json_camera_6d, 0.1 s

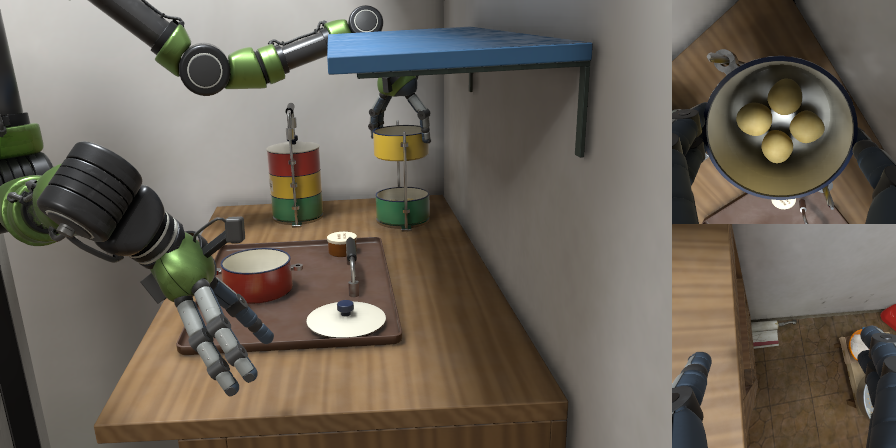R -92 138 710, 61 79 5, -7 11 -99, 126, tips 0 -75 146, 12 74 147, -12 74 147. L 143 -197 1429, 13 90 41, 76 18 -63, 112, tips 0 63 146, 12 -67 147, -12 -67 147. Base. Camera 467, -5 -95 -31
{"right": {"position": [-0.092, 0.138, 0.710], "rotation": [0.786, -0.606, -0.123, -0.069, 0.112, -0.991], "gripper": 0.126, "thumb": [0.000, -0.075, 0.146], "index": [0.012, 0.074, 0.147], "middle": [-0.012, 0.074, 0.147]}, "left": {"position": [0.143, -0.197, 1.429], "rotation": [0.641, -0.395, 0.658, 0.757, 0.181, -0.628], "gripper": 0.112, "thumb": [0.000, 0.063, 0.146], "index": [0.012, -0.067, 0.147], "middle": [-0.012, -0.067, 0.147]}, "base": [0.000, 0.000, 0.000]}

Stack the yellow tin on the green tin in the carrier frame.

{"right": {"position": [-0.092, 0.138, 0.710], "rotation": [0.786, -0.606, -0.122, -0.069, 0.111, -0.991], "gripper": 0.126, "thumb": [0.000, -0.075, 0.146], "index": [0.012, 0.074, 0.147], "middle": [-0.012, 0.074, 0.147]}, "left": {"position": [0.146, -0.149, 1.445], "rotation": [0.641, -0.396, 0.657, 0.756, 0.181, -0.629], "gripper": 0.097, "thumb": [0.000, 0.015, 0.143], "index": [0.012, -0.022, 0.148], "middle": [-0.012, -0.022, 0.148]}, "base": [0.000, 0.000, 0.000]}
